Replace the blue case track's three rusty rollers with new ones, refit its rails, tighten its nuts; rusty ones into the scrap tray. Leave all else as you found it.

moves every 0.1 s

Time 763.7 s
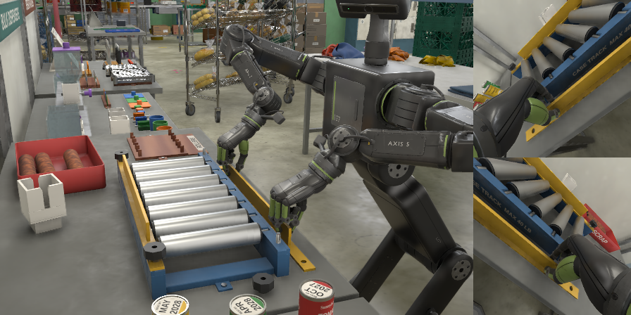C519 R499623579493600496410492456002t515534624i516558626m506544574r490541566l479539560e502542657 L527623493492600499598508517001t515465624i516443626m506456575r490460566l478461560e623569460

Ri500495500 Lt500496500i501506500
Rt500503500i500495500 Lt499499500i500505499
Rt499500500i500496500 Lt501484494i503518492m500500498r500500499l501499499
Rt501515494i503484493m500500498r500500498l500500498 Lt503469485i506532482m500500497r500500497l501500497
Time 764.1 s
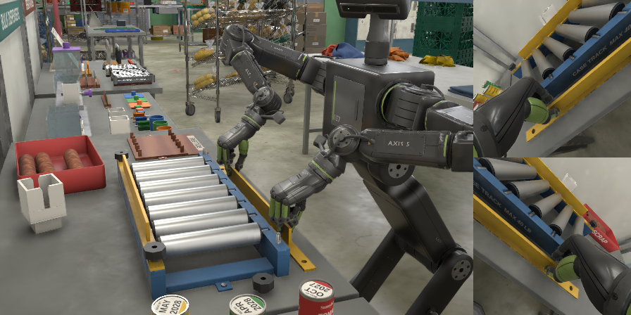C519 R499623579493600496410492456000t515535624i516555626m506544574r490541566l479539560e502542657 L527623493492600499598508517000t515464625i517446626m506456574r490460566l479461559e623569460

Rt503530486i506470483m500500497r500500497 Lt506459476i509539473m500500497
Rt506541477i509462473m500500497l501500497 Lm500500497r500500497l501500497
R501498502t505539478i508463475m500500497r500500497 L501497501t505460477i508540474m500500497r500500497l501499497
R501491501t505539478m500500497r499500497l501501497 L501490501m500500497
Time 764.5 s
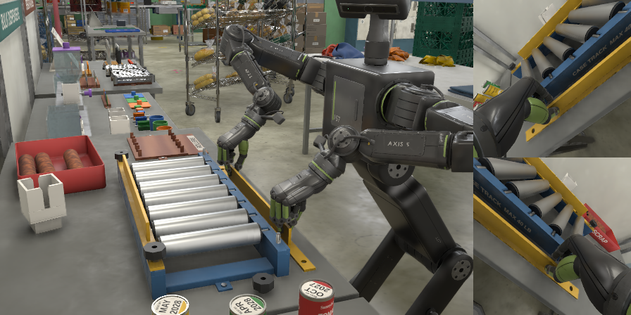C519 R499623579493600496410492457000t516538624i517553625m506544571r491541563l479539557e502542657 L527624492492600499598508517000t516461624i516447626m506456570r490460562l479461556e623569460

R500481501m500500497 L500481501i509540473m500500497r500500497l500500498
R500469501m500500497r500500497l500500498 L501469502i509541472m500500497r500499497l500500498
R500460501i509462474m500500497l500500498 L501460502
R497455500500500500500m500500497r500501497l500500498e516474511 L497455500t505462478m500500497r500499497l500499498
